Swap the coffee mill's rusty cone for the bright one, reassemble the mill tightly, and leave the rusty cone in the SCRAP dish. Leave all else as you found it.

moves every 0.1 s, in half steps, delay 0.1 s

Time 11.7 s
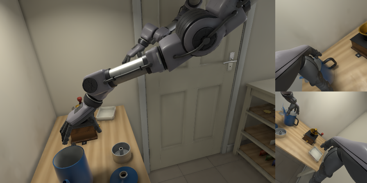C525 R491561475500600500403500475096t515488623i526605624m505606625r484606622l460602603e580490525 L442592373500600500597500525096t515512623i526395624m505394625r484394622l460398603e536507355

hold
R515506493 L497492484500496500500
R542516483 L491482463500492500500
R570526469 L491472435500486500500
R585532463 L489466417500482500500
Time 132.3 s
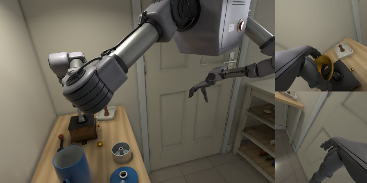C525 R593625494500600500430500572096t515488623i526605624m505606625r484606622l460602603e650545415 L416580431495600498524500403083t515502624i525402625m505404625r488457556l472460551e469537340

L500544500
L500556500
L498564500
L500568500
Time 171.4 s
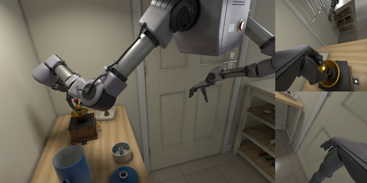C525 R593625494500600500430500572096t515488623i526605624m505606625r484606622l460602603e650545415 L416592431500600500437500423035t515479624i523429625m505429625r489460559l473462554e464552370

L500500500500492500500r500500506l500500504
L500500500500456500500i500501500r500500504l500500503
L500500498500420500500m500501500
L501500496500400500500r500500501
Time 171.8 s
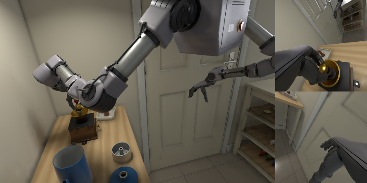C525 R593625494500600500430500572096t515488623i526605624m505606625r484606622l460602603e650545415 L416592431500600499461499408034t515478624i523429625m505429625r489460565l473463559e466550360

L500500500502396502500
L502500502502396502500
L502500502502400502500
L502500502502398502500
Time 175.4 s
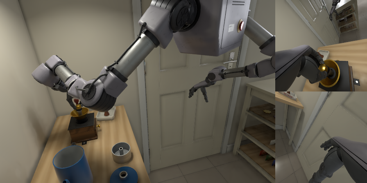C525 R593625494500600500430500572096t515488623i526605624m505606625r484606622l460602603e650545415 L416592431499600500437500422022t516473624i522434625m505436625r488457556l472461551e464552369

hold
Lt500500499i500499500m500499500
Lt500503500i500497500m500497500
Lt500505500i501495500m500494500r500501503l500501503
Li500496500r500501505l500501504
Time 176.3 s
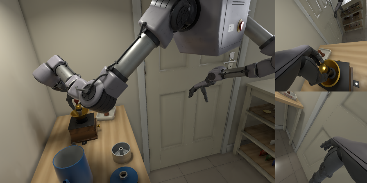C525 R593625494500600500430500572096t515488623i526605624m505606625r484606622l460602603e650545415 L416592431500600499461499408034t515478624i523429625m505429625r489460565l473462558e466550360

L500500500502398502500l500500501
L502498502502396502500
L501500504502398502500
L502500502502400502500
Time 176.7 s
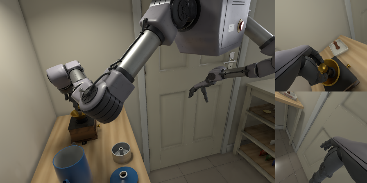C525 R593625494500600500430500572096t515488623i526605624m505606625r484606622l460602603e650545415 L416592430500600499532499405034t515478624i523429625m505429625r489460566l473462559e474549346

L502500502502398502500
L500498502502394502500
L500500500502394502500
L500500500500396502500
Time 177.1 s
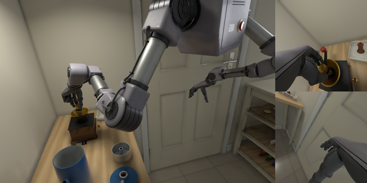C525 R593625494500600500430500572096t515488623i526605624m505606625r484606622l460602603e650545415 L416592431500600501587500450034t515478624i523429625m505429625r489460566l473462559e489566359

L500500500498398502500
L502500502498396500500
L502500502498396500500t500499501i500502500m500502500
L502500500498398500500t500496501i500505500m500505500
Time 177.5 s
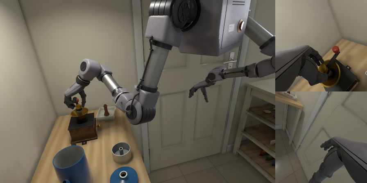C525 R593625494500600500430500572096t515488623i526605624m505606625r484606622l460602603e650545415 L416592431500600501598500520034t515478624i523429625m505429625r489460566l473462559e498576387

L502500500498406500500t500496500m500505500
L502500502498440500500t500494500i500505500m500505500
Lt500495500i500505500m500505500
L500502500498496500500t500495500i500505500m500505500
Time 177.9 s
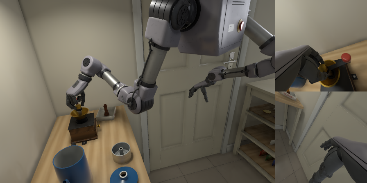C525 R593625494500600500430500572096t515488623i526605624m505606625r484606622l460602603e650545415 L416592431500600501580500560023t515473625i522435626m505435626r489460566l473462559e496575400

Lt501494498i500503499m500503499
Lt502483495i499508498m500506497r500499498l500500498
L502502500498510500500t503473490i499512495m500511494r500500497
L500500498498550500500t503472489i499514495m500512494r500500497l500500497
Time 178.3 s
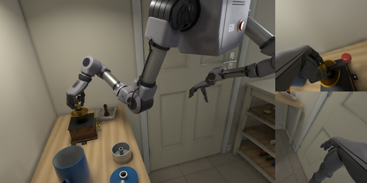C525 R593625494500600500430500572096t515488623i526605624m505606625r484606622l460602603e650545415 L416592431500600500581500559020t515471624i522436625m505437625r489460564l473462558e497575400

L498500498500592500500t503472490i499515495m500513495r500500497
L498500498500614500500m500513495r500500497l500500498
L498498498500618500500r500500497l500500498
L498500498500618500500m500512495r500499497l500500498
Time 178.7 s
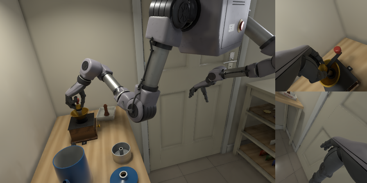C525 R593625494500600500430500572096t515488623i526605624m505606625r484606622l460602603e650545415 L416592431500600499600500491019t515471624i522437625m505438625r489460560l473462555e496574377

L498500498502618498500
L500500500500620498500r500499498l500499498
L500500500500618498500
L500500498502618498500t502472489r500499498l500499498
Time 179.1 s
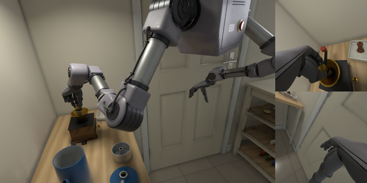C525 R593625494500600500430500572096t515488623i526605624m505606625r484606622l460602603e650545416 L416592431499600498560499420019t515471624i522437625m505438625r488459557l473462553e481556349

L498500498503616496500
L498500498500614498500
L498500498500616498500r500499499l500499499
L498500500500620498500
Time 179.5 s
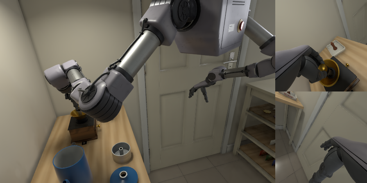C525 R593625494500600500430500572096t515488623i526605624m505606625r484606622l460602603e650545415 L416592431499600499484499401019t515470624i522436625m505437625r488458556l473461551e469548353

L500498500500610498500t501480494i499511497m500509497
L500498500500570498500t500494499i500503499m500503499r500501500
Lt500501500i500499500m500500499r500501501l500501501
Lm500499500
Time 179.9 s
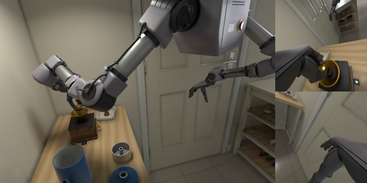C525 R593625494500600500430500572096t515488623i526605624m505606625r484606622l460602603e650545415 L416592431500600501437500422022t515472625i522435625m505437625r488458556l472461551e464552369

Lt500500499m500499500
Lt500500499i500499500m500499500
Lt500503500i500497500m500497500
Lt500505500i501494499m500493499r500501503l500501502
Li500496500m500494500r500501505l500501505
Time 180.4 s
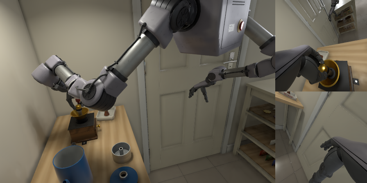C525 R593625494500600500430500572096t515488623i526605624m505606625r484606622l460602603e650545415 L416592431500600500437500422027t515475624i522432626m505434625r488458556l473461552e464552370

Lt500502500m500497500r500501505
L500500500500492500500r500501506l500500505
L500500500500456500500r500501505
L500500498500420500500
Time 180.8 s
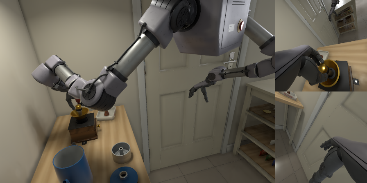C525 R593625494500600500430500572096t515488623i526605624m505606625r484606622l460602603e650545415 L416592431500600500441500419034t515478624i523429626m505429625r489460564l473462558e465551366

L501502496500402500500
L500500500500398502500
L501500504502398502500
L503500505504398503500
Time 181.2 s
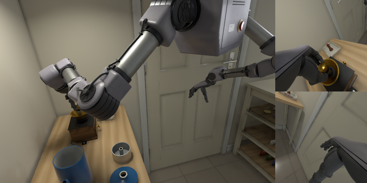C525 R593625494500600500430500572096t515488623i526605624m505606625r484606622l460602603e650545415 L416592430500600498506498400034t515478624i523429626m505429625r489460566l473462559e472548348

L502500500504398503500
L500498502502398502500
L500500502500398502500
L500500502500398502500
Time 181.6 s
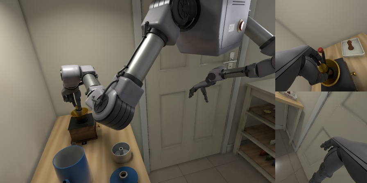C525 R593625494500600500430500572096t515488623i526605624m505606625r484606622l460602603e650545415 L416592431500600500570500428034t515478624i523429626m505429625r489460566l473462559e485561353

L500500500500396502500
L502500500500396502500
L502500500498396500500
L502500502498396500500t500499500i500503500m500502500
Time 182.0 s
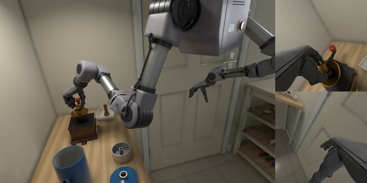C525 R593625494500600500430500572096t515488623i526605624m505606625r484606622l460602603e650545415 L416592430500600501600500494034t515478624i523429626m505429625r489460566l473462559e497575380

L500500502498398500500t500496500i499506499m500505500
L502500502498406502500
L502500502498442502500t500496500i500505500m500505500
Lt500497500m500505500
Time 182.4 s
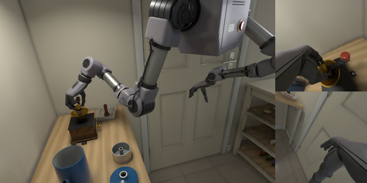C525 R593625494500600500430500572096t515488623i526605624m505606625r484606622l460602603e650545415 L416592431500600501582500557026t515474624i522434625m505434625r489460566l473462559e497575400

L500500498498496500500t500497500i500498500m500505500
Lt500495499i500503499m500502499
Lt501484496i499508498m500506497r500499498l500500498
L500500500500510500500t502476492i499512497m500510495r500500497
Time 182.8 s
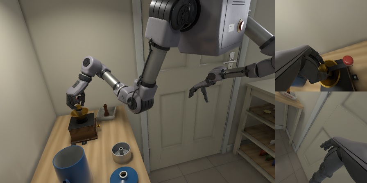C525 R593625494500600500430500572096t515488623i526605624m505606625r484606622l460602603e650545415 L416592431499600500580500560023t515473624i522435625m505436625r489460566l473462559e497575401

L500500500500550498500t502482494i499509497m500508496r500500497l500500497
L500500498500592498500t502481494i499511497m500510496r500500497
L498500498500612500500t502481494r500500497l500500498
L498500500500618500500t501478493i499513496m500510496r500500497l500500498
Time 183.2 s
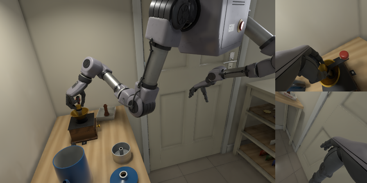C525 R593625494500600500430500572096t515488623i526605624m505606625r484606622l460602603e650545415 L416592431500600500598500522020t516472624i522435625m505437625r489460562l473462556e498576385

L500500500500618500500t501474491i499513496m500511496r500499497l500500498
L500500500500616500500t502473490i499514495m500511495r500499497l500499498
L500500498502618498500l500499498
L500500498503618496500t502473490r500499498l500499498
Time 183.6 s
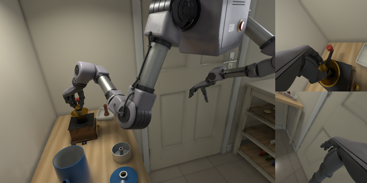C525 R593625494500600500430500572096t515488623i526605624m505606625r484606622l460602603e650545416 L416592431499600498582500443020t516472624i522436625m505438625r488459558l473462553e485562354

L498500498501616496500
L498500498500614498500
L498500498500616498500m500512495r500499499l500499499
L498500498502616498500
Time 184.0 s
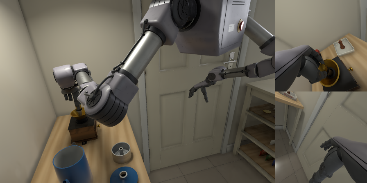C525 R593625494500600500430500572096t515488623i526605624m505606625r484606622l460602603e650545415 L416592431499600499513499401020t516471624i522436625m505437625r488458556l473461552e471548349

L498498500500616498500
L500498500500608498500t501481494i499511497m500509497
L500498500500568498500t500495499i500503499m500503499
L500498500498526498500t500501500i500499500m500500499
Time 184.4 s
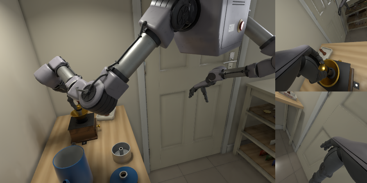C525 R593625494500600500430500572096t515488623i526605624m505606625r484606622l460602603e650545415 L416592431499600501441500420020t516471624i522436625m505437625r488457555l472460551e464552368

Lm500499500
hold
Lt500500499i500499500m500499500
Lt500503500i500497500m500497500
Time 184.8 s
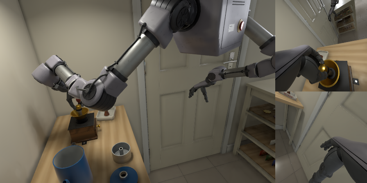C525 R593625494500600500430500572096t515488623i526605624m505606625r484606622l460602603e650545415 L416592431500600500437500423025t516474624i522433625m505435625r488457555l472460551e464552370

Lt499505500i501495500m500494500r500502504l500501503
Lm500494500r500501505l501502505
Lt499502500i500498500m500497500r500501505l501502506
L500500500500490500500r500501506l500501505
L498500500500454500500
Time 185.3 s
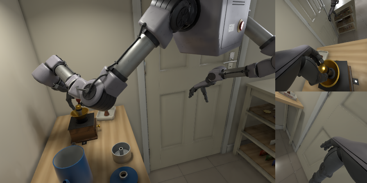C525 R593625494500600500430500572096t515488623i526605624m505606625r484606622l460602603e650545415 L416592431500600500437500422034t515478624i523429625m505429625r488459561l473462557e464552369

L498502498500416500500r500501504l500500502
L500502498500396500500
L502500500502390502500
L502500502504390503500
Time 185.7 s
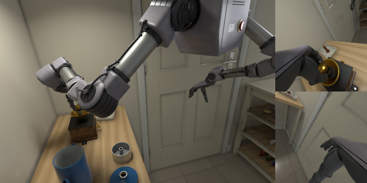C525 R593625494500600500430500572096t515488623i526605624m505606625r484606622l460602603e650545415 L416592430500600498490498401034t515478624i523429625m505429625r489460566l473462559e470548350

L504500503504388503500
L504500503502390502500
L501498504502390502500
L500498502502390502500
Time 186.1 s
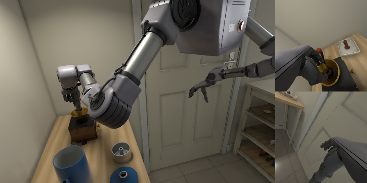C525 R593625494500600500430500572096t515488623i526605624m505606625r484606622l460602603e650545415 L416592431501600499562499421034t515478624i523429625m505429625r489460566l473462559e483558350

L498500500500388502500
L500500500498388502500
L502500502498390502500
L502500502498390500500
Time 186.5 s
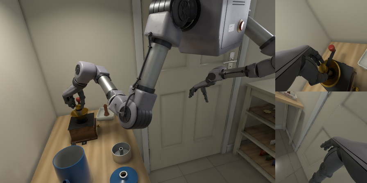C525 R593625494500600500430500572096t515488623i526605624m505606625r484606622l460602603e650545415 L416592431500600501599500488034t515478624i523429625m505429625r489460566l473462559e496575378

L502500500498390500500t500499500i500502500m500502500
L500498500498390500500t500496500i500505500m500505500
L502500502498400502500
L502500502496438501500i500505500m500505500
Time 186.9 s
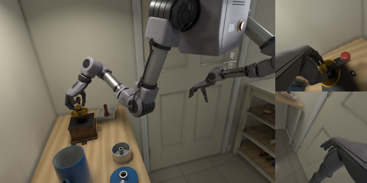C525 R593625494500600500430500572096t515488623i526605624m505606625r484606622l460602603e650545415 L416592431500600501580499560028t515476624i522432625m505433625r489460566l473462559e496575402

L502502500496476499500t500497500i500505500m500505500
L500502498i500505500m500505500
Lt500501501i500501500m500501500
Lt501488497i500506498m500505497r500500499l500500499
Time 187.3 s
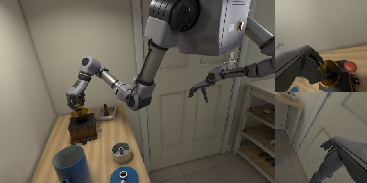C525 R593625494500600500430500572096t515488623i526605624m505606625r484606622l460602603e650545415 L416592431500600500567501574023t515474624i522436626m505437626r489460566l473462559e494574405

L502502500500510500500t502475492i499512496m500511495r500500497l500500497
L502502500500548500500t504468487i499516494m500515493
L500500500500588500500t503473490i499514495m500512494r500500497l500500498
L500500498500610500500t502480493i499511496m500510496r500500497l500500498
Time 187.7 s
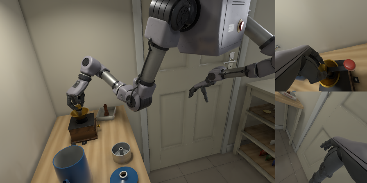C525 R593625494500600500430500572096t515488623i526605624m505606625r484606622l460602603e650545415 L416593431500600499581501558019t515471624i522436625m505438625r489460563l473462557e498576398

L500498498500616498500t502477492i499513496m500511496l500500498
L498498500500614498500t502473490i499514495m500512495r500500497l500500498
L498500500502614500500t502470488i499516494m500514494l500499498
L500498500502612500500r500499497l500499498
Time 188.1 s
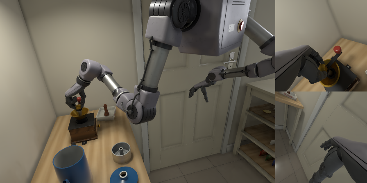C525 R593625494500600500430500572096t515488623i526605624m505606625r484606622l460602603e650545416 L416593431500600499598500482019t516472624i522437625m505438625r489460559l473462554e494572370

L500498500500614498500m500513494l500499498
L500500500500612498500r500499498l500499498
L500500498503614496500
L498500498503614496500
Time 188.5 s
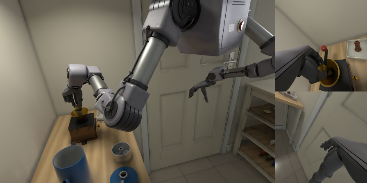C525 R593625494500600500430500572096t515488623i526605624m505606625r484606622l460602603e650545415 L416593431499600499556499417019t515471624i522437625m505438625r488459557l472461552e478553347

L498500498500610498500r500498499l500499499
L498498500500592498500
L498498500500576498500
L498498500500564498500
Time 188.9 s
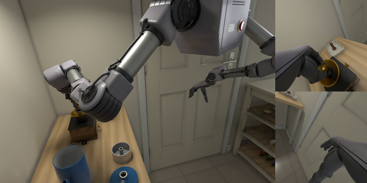C525 R593625494500600500430500572096t515488623i526605624m505606625r484606622l460602603e650545415 L416593431500600499488499401019t516471624i522437625m505438625r488457556l472460550e469549354

L500498500500558498500t501478493i499511497m500509496
L500498500500536500500t499494498i500504499m500503499
L500498498500514500500t498500500i500501500m500499500
L500498498498504500500t497501500i500500499
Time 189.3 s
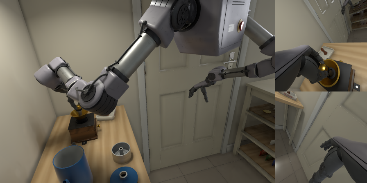C525 R593625494500600500430500572096t515488623i526605624m505606625r484606622l460602603e650545415 L416593431499600501457500410020t518472624i522435625m505438625r488457556l472460550e466551361

Lm500499500
Lt499501500i500500499m500499500
Lt500503499i500497500m500496499
Lt500505500i501494501m500492500r500502503l500501503
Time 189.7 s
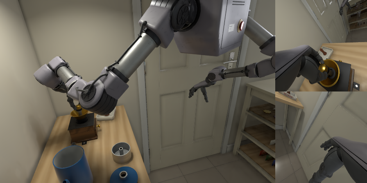C525 R593625494500600500430500572096t515488623i526605624m505606625r484606622l460602603e650545415 L416592431500600500456500410024t516474624i522434625m505436625r488457556l472460550e466551362

Lt499503500m500492500r500501505l501502505
L500500500500472500500i500498501m500496501r500501505l501502506
L500502500500432500500r500502508l500501506
L502502498500430500500t500496500i500505499m500504500
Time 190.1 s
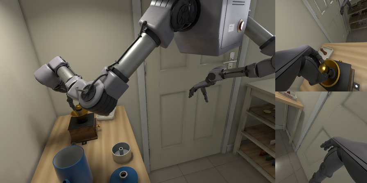C525 R593625495500600500430500572096t515488623i526605624m505606625r484606622l460602603e650545415 L415592431500600499468499405034t515478624i523429626m505428625r488458561l473462556e468549356

L504500501502462500500i499507500m500505500
Lm500505500
Lt500497500i500505500m500505500
Lt500502500i499507499m500505500
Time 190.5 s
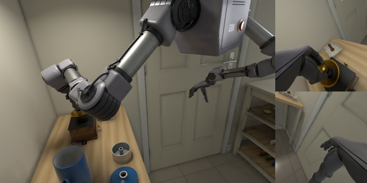C525 R593625494500600500430500572096t515488623i526605624m505606625r484606622l460602603e650545415 L416592431500600500493500400026t515475624i522435626m505433625r489460566l473462559e470548351

Li500502499m500505500
Lm500505500
Lt501490498i499507498m500504498r500500499
Lt502472492i499516495m500512494r500500497l500500498
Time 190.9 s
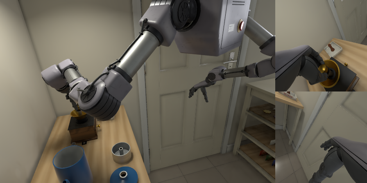C525 R593625494500600500430500572096t515488623i526605624m505606625r484606622l460602603e650545415 L416592431500600500493500400024t515476624i522436625m505438626r489460566l473462559e470548351

Lt505459482i498524491m500520489
L498500498500516500500i498524490r500500497l500500497
L498500498500540500500t504468487i498520492m500516492r500500497
L498498498500558500500r500500497l500500498
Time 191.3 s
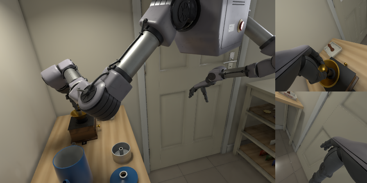C525 R593625494500600500430500572096t515488623i526605624m505606625r484606622l460602603e650545415 L416593431500600500485500401019t515472624i522437625m505439625r489460563l473462556e469549354

L498498498498566500500t503464484i498523491m500518491r500500497l500500498
L500498498498550500500t502461481i498526489m500519490r500499497l500500498
L502498498498526500500t501459479i498527488m500520489r500499497l500499498
Lt500459479l500499498
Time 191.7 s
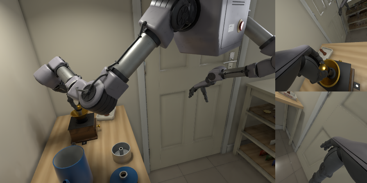C525 R593625495500600500430500572096t515488623i526605624m505606625r484606622l460602603e650545415 L416593431500600500450500413018t520471624i522437626m505440625r489460559l473462554e465551364

Lt499459479r500499498l500499498
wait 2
Lt499470488i498519493m500514493r500499500l500499499
Lt499491497i500506498m500504498r500500501l500499500
Lt500501500i500499500m500499500l500500501
